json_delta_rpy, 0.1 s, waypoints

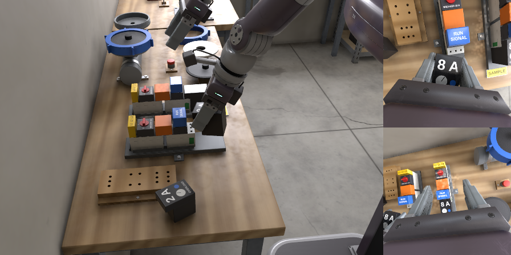R 509 -296 214, 58 2 -81, 0 -100 -2, 65. L 457 -85 110, 41 -13 -90, -32 -95 0, 49. Base. Camera 522 557 590, -5 -78 -62, -100 8 -3

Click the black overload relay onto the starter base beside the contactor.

{"right": {"position": {"x": 0.3, "y": 0.1, "z": -0.4}, "rotation": {"roll": 0.0, "pitch": 0.2, "yaw": -0.1}}, "left": {"position": {"x": -3.7, "y": -16.7, "z": 2.9}, "rotation": {"roll": 0.0, "pitch": -0.9, "yaw": 9.0}, "grip": 0.41}, "base": {"forward": -0.3, "left": -0.2, "turn_left": 0.0}}
